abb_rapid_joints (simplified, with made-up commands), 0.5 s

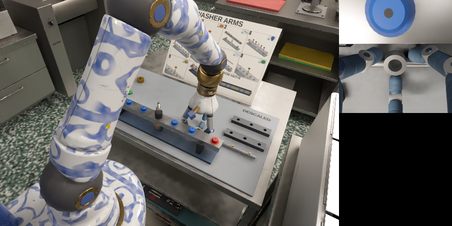R joints 13 28 1 106 -3 53 -69, 463 -95 27, -14 -1 -99, 50 86 -8, 36, tips 0 -26 146, 23 13 146, -23 13 146. Torso joints 518. Base. Camera -49 -270 598, 64 36 -68, 51 -86 3
MoveAbsJ [12.8,28.2,1.0,106.4,-3.2,53.2,-69.2], v10, fine, tool0;
g_MoveTo 36.3;
Set_thumb [0.0,-26.1,146.4];
Set_index [22.6,13.2,146.3];
Set_middle [-22.6,13.2,146.0];
Set_torso [517.6];
Set_base [0.0,0.0,0.0];

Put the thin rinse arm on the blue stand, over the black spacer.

MoveAbsJ [12.8,28.2,0.9,106.4,-3.2,53.2,-69.2], v10, fine, tool0;
g_MoveTo 22.8;
Set_thumb [0.0,-18.5,146.4];
Set_index [16.7,10.0,146.5];
Set_middle [-16.8,9.6,146.1];
Set_base [-0.1,-0.1,0.0];
